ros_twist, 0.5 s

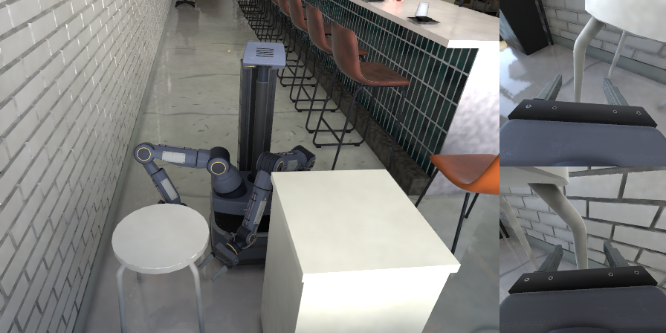R 266 -581 335, 51 -85 -9, -85 -52 10, 78. L 534 -269 338, 55 -76 -34, -83 -56 -10, 78. Camera 1589 -289 1504, -84 13 -53, 12 99 5

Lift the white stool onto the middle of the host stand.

right_twist: {linear: {x: 0.021, y: -0.029, z: -0.006}, angular: {x: 0.00, y: 0.00, z: -0.01}}
right_gripper: {position: 0.078}
left_twist: {linear: {x: 0.088, y: -0.098, z: -0.051}, angular: {x: 0.00, y: 0.00, z: 0.00}}
left_gripper: {position: 0.078}
